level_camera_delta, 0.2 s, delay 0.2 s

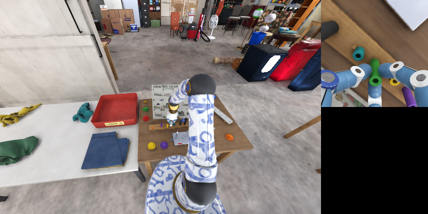R 88 728 499, 0 100 1, -94 0 -35, 11, tips 0 -13 146, 12 7 146, -11 7 147. Base. Camera 779, 0 73 68, 100 0 0

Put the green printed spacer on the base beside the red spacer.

R500470499499519500489t500506498i493496496m508495496 B500500500
